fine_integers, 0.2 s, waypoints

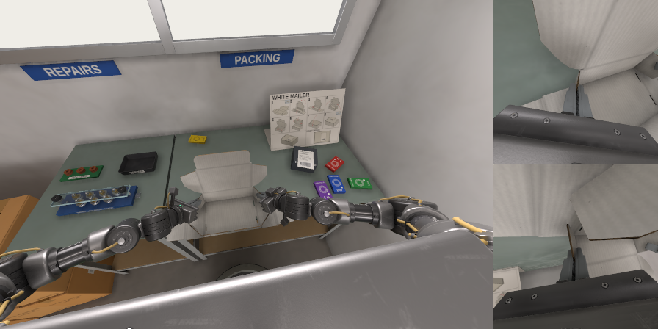R 447 -130 59, 63 42 -65, -51 86 6, 2. L 459 139 65, 60 -43 -67, -54 -84 6, 2. Base. Head -10 52. Camera 124 -13 713, 60 -11 -79, -18 -98 0
44737,-12956,5906,-5823,22312,3515,213,45896,13884,6454,25426,-7061,11041,213,0,0,0,-1762,9092

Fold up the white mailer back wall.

44751,-11740,6306,-2700,23551,1866,13,46150,13026,6654,27640,-3670,10796,0,0,0,-6,-1755,9091
